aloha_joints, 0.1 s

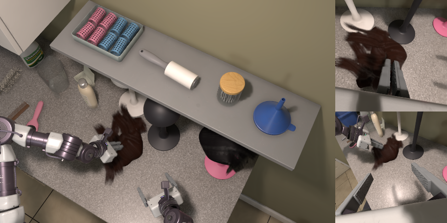R joints 128 58 -109 134 -37 4 117, 473 -92 222, 41 67 -62, 85 -53 0, 104. L joints 118 40 -115 124 -53 -20 148, 566 130 110, 59 -25 -77, -39 -92 0, 7. Torso joints 696. Camera 242 -297 1473, 37 22 -90, 50 -87 -1
[2.060, 0.691, -2.005, 2.165, -0.917, -0.351, 2.581, 0.07, 2.238, 1.016, -1.910, 2.334, -0.639, 0.063, 2.046, 1.00, 0.696]

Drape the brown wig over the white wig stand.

[2.144, 0.782, -2.011, 2.256, -0.938, -0.248, 2.544, 0.06, 2.238, 1.016, -1.910, 2.335, -0.640, 0.062, 2.046, 1.00, 0.696]
